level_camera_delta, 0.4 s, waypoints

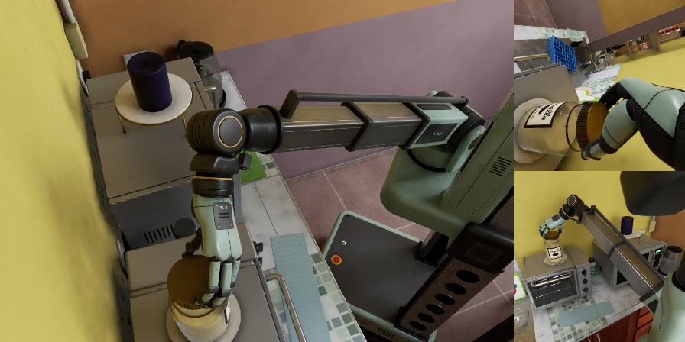R -83 632 277, -47 82 -34, 52 -6 -85, 78, tips 15 1 125, 21 93 126, 4 95 125, -12 90 122. Camera 1098, 1 79 61, 100 -1 0

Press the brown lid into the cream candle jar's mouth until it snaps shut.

R499508497501500500485t502542495i499474499m502483499r500500500
